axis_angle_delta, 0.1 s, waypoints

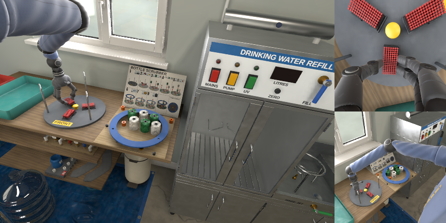R 902 -15 59, 4 -9 -100, -79 61 -9, 32, tips 0 -28 176, 15 26 178, -15 26 178. Base. Camera -155 -596 760, 82 -8 -57, -1 -99 11

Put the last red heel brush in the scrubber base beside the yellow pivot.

position: 0.1 0.3 -0.2; rotation: 0.61 -0.79 0.01 1.0; gripper: 1.7; thumb: 0.0 1.4 -0.5; index: 0.0 -1.1 -0.3; middle: 0.0 -1.1 -0.3
base: 0.0 0.0 0.0
